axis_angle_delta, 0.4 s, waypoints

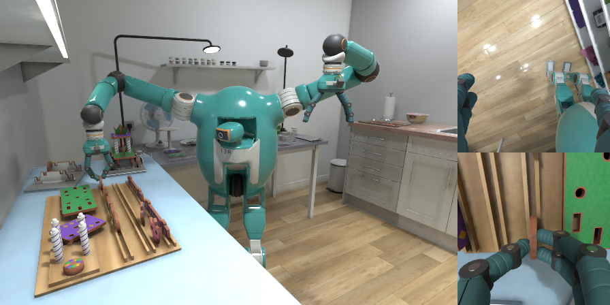R 284 -526 71, 0 0 -100, 55 -84 0, 4, tips 0 -11 145, 12 10 146, -12 9 147. L 317 313 299, 0 0 -100, 0 -100 0, 126, tips 0 75 145, 12 -74 147, -12 -74 147. Base. Camera 1250 3 414, -97 -3 -25, -3 100 0

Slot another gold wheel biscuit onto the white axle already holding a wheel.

right position: -0.1 -0.1 6.7; gripper: 0.1; thumb: 0.0 0.7 -0.3; index: 0.0 -0.5 -0.2; middle: 0.0 -0.7 -0.3
left position: 0.0 0.0 0.0
base: 0.0 0.0 0.0
